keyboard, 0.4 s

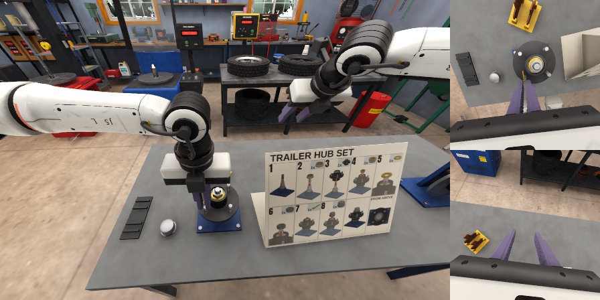R 218 256 440, -3 82 57, 100 0 5, 50. L -56 373 200, -1 100 0, 100 1 3, 8. Base. Camera 1338, 0 67 74, 100 0 0

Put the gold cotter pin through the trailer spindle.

L> d32 f1 s7 x3
